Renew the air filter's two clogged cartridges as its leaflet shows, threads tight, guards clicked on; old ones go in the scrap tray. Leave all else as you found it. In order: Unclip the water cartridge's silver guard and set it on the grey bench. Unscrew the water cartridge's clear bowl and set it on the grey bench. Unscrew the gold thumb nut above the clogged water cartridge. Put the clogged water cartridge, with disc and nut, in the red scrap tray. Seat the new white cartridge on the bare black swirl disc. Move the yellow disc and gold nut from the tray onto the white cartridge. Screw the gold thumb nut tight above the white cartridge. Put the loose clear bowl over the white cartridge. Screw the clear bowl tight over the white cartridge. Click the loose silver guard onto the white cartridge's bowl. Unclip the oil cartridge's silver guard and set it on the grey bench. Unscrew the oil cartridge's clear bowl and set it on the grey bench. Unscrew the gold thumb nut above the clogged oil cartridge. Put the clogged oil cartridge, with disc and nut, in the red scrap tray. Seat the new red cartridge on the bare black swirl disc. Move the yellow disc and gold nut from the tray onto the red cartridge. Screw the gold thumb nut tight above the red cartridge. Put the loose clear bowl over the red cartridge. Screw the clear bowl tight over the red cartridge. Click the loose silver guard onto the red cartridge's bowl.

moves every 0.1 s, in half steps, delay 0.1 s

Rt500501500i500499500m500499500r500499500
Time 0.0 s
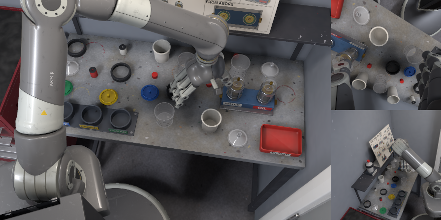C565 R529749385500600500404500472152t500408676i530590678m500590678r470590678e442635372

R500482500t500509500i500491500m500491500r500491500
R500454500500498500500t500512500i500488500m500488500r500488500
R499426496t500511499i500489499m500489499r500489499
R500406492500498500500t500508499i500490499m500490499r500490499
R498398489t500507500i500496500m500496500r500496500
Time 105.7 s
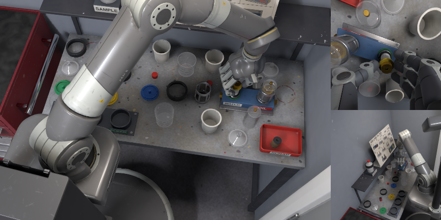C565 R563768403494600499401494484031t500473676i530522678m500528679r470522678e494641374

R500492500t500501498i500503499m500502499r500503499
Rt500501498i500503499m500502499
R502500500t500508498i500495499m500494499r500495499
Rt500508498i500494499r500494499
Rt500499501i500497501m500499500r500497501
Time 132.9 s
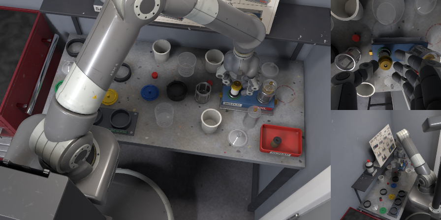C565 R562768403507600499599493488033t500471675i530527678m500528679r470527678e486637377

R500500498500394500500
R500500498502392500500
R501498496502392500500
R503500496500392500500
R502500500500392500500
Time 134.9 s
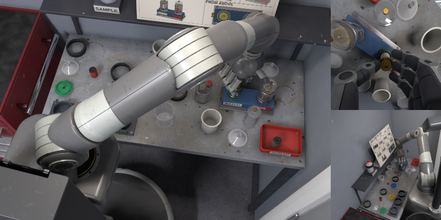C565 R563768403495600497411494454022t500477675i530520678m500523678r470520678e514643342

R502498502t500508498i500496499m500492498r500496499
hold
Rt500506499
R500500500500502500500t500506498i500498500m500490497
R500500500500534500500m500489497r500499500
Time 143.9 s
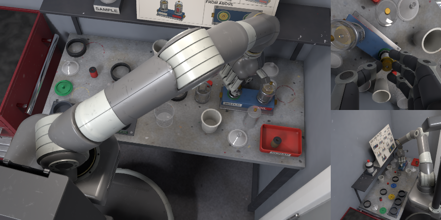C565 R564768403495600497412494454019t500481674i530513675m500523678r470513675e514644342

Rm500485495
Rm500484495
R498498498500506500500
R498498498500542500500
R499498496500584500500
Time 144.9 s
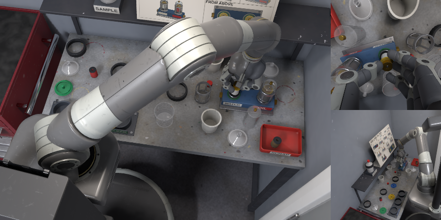C565 R563768402495600503417494555019t500481674i530511675m500524679r470511675e510640345

R498498498500604498500
R498498500500604498500
R500498500500604500500
R500498500500602500500
R500498500498602500500
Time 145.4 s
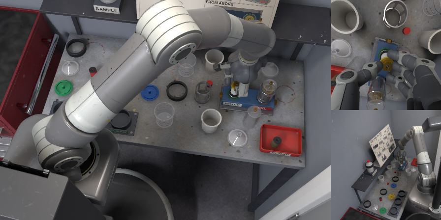C565 R562768402500600507502493600019t500482674i530511675m500524679r470511675e503635351

R500498500498604500500
R500498500498604500500
R502498500498604500500
R502498500498606500500
R502498500498608500500
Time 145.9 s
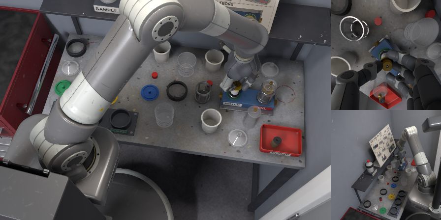C565 R562768403505600504585494553019t500481674i530511675m500524679r470511675e495633362

R502500498498608500500
R502500498500608500500
R504498499500610500500
R505500497498610500500
R503500496498608500500
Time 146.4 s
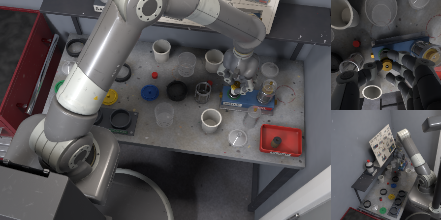C565 R562768403505600498588494453019t500481675i530511675m500523679r470511675e487636375

R503500496498608500500
R503500496500608502500
R503500496500608502500e492530533
R503500494498610502500
R503500494498610500500
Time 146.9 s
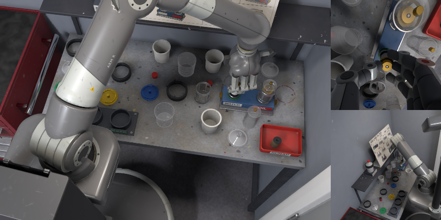C565 R563768404500600494504494400019t500481675i530511675m500523679r470511675e482644387

R501500494500608500500
R501500494500608500500
R501500494500608502500
R499500496500608502500
R499500494500610500500
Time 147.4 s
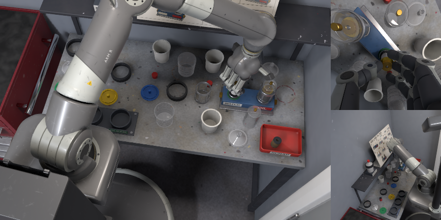C565 R564768403495600497416494446019t500481675i530511675m500523679r470511675e479654396

R499500494500608500500
R496500499500606500500t500512496i500499500m500482494r500499500
R497502506500584500500e480546533
R499502508502542500500t500509497m500481493
Rm500480493
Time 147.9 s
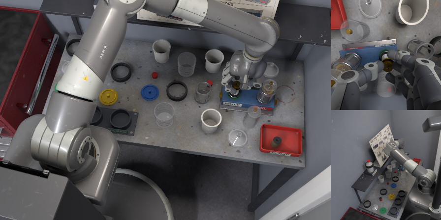C565 R563768401494600501406494532017t500483674i530511675m500524679r470511675e475664403

hold
R501502506500500500500
hold
hold
R500500500
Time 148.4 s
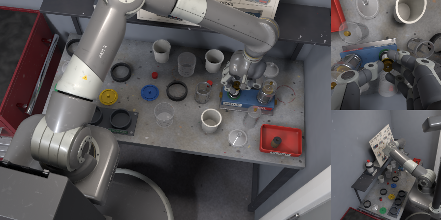C565 R563768401494600502406494534018t500483674i530510675m500524679r470510675e475665404

hold
R502502502
hold
R500500500
Rt500510497i500499500m500479492r500499500
hold
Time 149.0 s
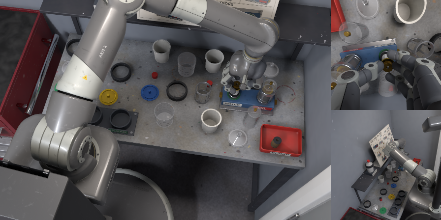C565 R563767401494600502406494534017t500483674i530510675m500524679r470510675e475664404

hold
R500500500
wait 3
Rt500508497m500482493
Rt500503499m500492498
Rt500499500m500501500
Rt500498500i500502500m500502500r500502500
Rt500497500i500504500m500503500r500504500
Rt500496500i500505500m500504499r500505500
Rt500490501i500512502m500506499r500511502
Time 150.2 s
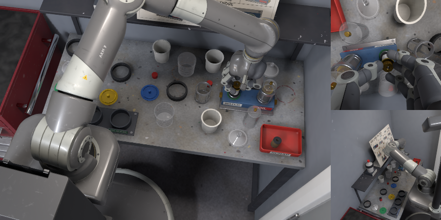C565 R563767401494600502406494534022t500481675i530511675m500527680r470511675e475664404

Ri500512503m500502499r500512503
Ri500510503m500498500r500510503
Ri500506501m500496499r500506501
Ri500504501r500504501
Rt500499500
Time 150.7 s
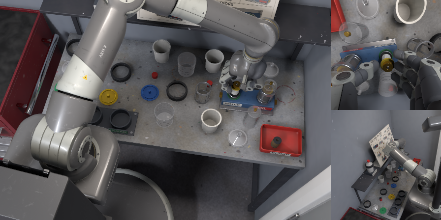C565 R563767401494600502406494534033t500472676i530525678m500529679r470524678e475664404

Rt500499500
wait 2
R501482504t500493500i500507500m500506500r500507500e493504505
R503462505t500486500i500514500m500513500r500514500e488506508
R508458489500498500500e498496500
R518464469498498498500e510484488
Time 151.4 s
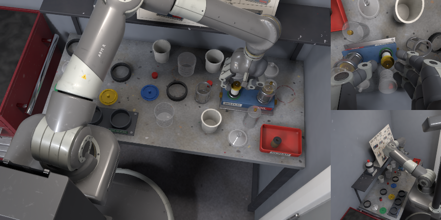C565 R564763401494600502406494534043t500466676i530533678m500532678r470533678e473665405

R533474445e526484480
R540486428500498498500
R543500425500498498500
R540512428
R528522448498500498500
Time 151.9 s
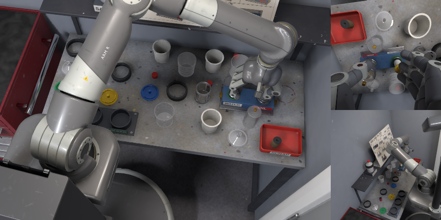C565 R573758386496600502405496532059t500457676i530541678m500540678r470540678e481662399

R518526469
R507516487498498498500
R501504496
hold
hold
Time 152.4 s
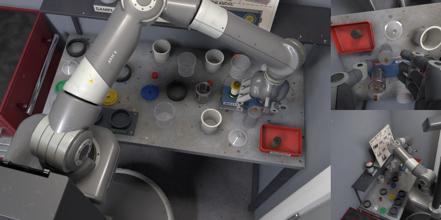C565 R577762378497600501405497531059t500457676i530541678m500540678r470540678e487664397

R498524502t500501500
R496550501500500498500t500504500i500498500m500498500r500498500
R498564500t500501500i500499500m500499500r500499500
R498564500t500505500i500497500m500497500r500497500
R500548500t500499500i500499500m500499500r500499500
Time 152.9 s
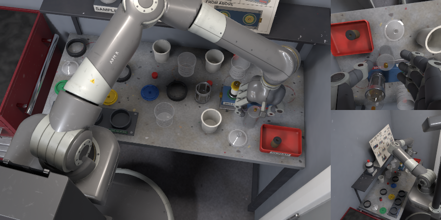C565 R577771378498600501405498531057t500459676i530540678m500539678r470540678e487669399

R500532500t500504500i500496500m500496500r500496500
R500514500t500511500i500488500m500488500r500488500
R502504498t500503500i500499500m500499500r500499500
Rt500506498i500497499m500498499r500497499
Rt500508498i500498499m500496499r500498499
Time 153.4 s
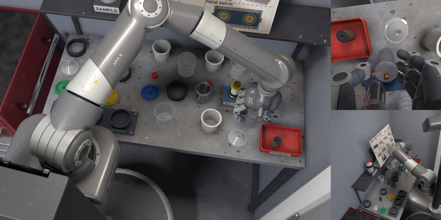C565 R577779378498600501405498531046t500465676i530532678m500534679r470532678e489673400

Rt500510498i500495499m500493499r500495499
Rt500510498i500495499m500491498r500495499
Rt500509498i500496499m500489498r500496499
Rt500509498i500496500m500487498r500496500
R500496500
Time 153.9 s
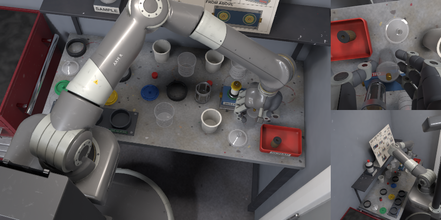C565 R577779378498600501405498531044t500469675i530528677m500536678r470528677e489673400

R500484500500490500500i500498500r500498500
R500468502500480500500t500509498i500498500m500486497r500498500
R497444504500476500500
R494422509500476500500
R490408519500476500500
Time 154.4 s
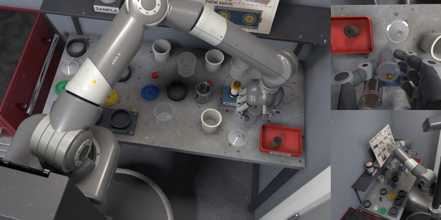C565 R577772379498600501402498519043t500469675i530525677m500536679r470525677e488668398

R484406530500476500500t500510498m500485497
R475414544498476500500
R467426559498476502500
R460448574500474502500
R457472577500474502500
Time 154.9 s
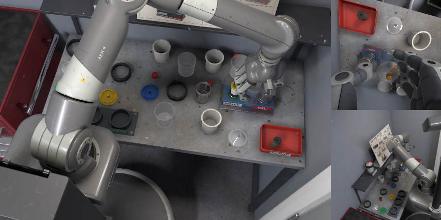C565 R571748388499600500400499496043t500470676i530524677m500536679r470524677e477653397

R463500564500476502500
R476520542500478500500
R490518521500486500500
R497506506
hold
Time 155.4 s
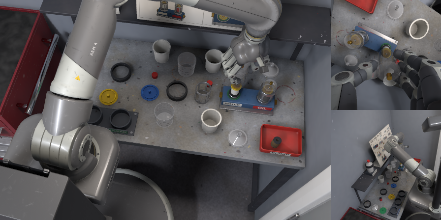C565 R563748403499600499403499476043t500470676i530524677m500536679r470524677e469651399

hold
R502514500501500504500
R504526501500500508500
R504528499499500506500
R502524498
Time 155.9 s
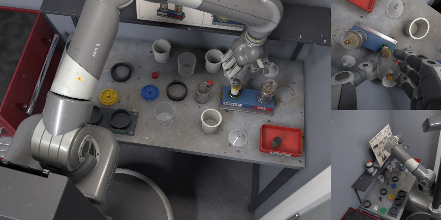C565 R563751403496600499403496475043t500470676i530524677m500536679r470524677e472653399

R498530500
R500538500
R502546500t500509498i500499500m500484497r500499500
R500550500
R498540500
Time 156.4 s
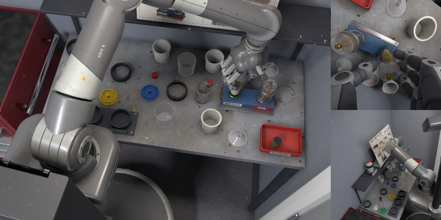C565 R564761403495600499403495475043t500470676i530524677m500536679r470524677e475658401

R498526500
R500510500
R500502500
hold
hold
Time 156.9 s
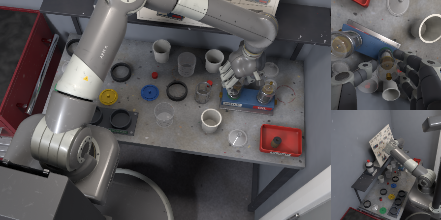C565 R564767403495600499403495475043t500469676i530524677m500536679r470523677e476661402

R500500498500534500500
R501502496500568500500
R499502496500578500500
R499502496500572500500t500507498m500488497
R496502499500544502500t500502499m500496499
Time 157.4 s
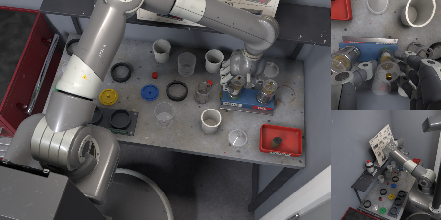C565 R564767402495600502403495522043t500469676i530524677m500536679r470523677e474665405

R494500501t500499500i500501500m500501500r500501500
R494502501500502500500t500498500i500503500m500502500r500503500
Rt500498500i500504500m500504500r500504500
Rt500497500i500505500m500505500r500505500
Rt500492500i500512501m500507500r500512501
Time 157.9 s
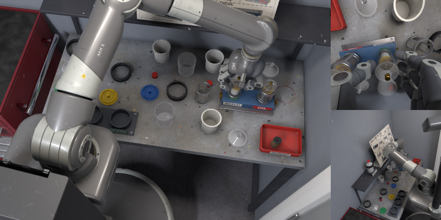C565 R563767402495600502406495535050t500465676i530526677m500538679r470526677e472667406

R500500500t500491500i500511501m500502500r500511501
Rt500494500m500498499r500509501
Rt500498500i500504500
hold
R500500500500492500500t500501500
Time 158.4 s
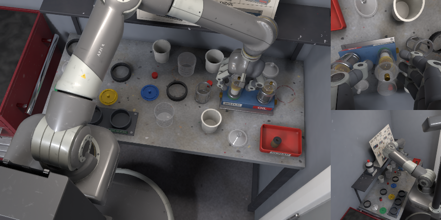C565 R563767402495600502406495535058t500458676i530538678m500540678r470538678e472667406

R500500500500456500500
R500498502500418498500
R502498500500400498500
R500498502500396498500
R500498502500396498500
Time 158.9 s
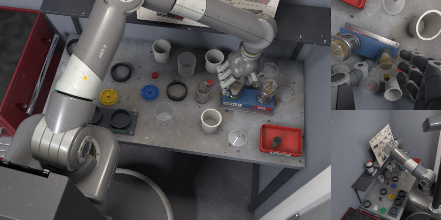C565 R563767403495600499404495473057t500459676i530539678m500539678r470538678e474661403

R498498502500398498500
R498500500500398500500
R498500500500398500500
R498498502502398500500
R498498500502398500500
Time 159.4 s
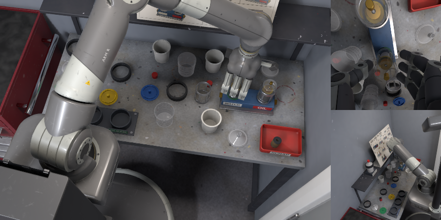C565 R562767403498600497471496404057t500459676i530539678m500539678r470539678e477651395

R500498500502398500500
R500500500502398500500
R498500500502398500500
R498498498500398500500
R498498498500398500500
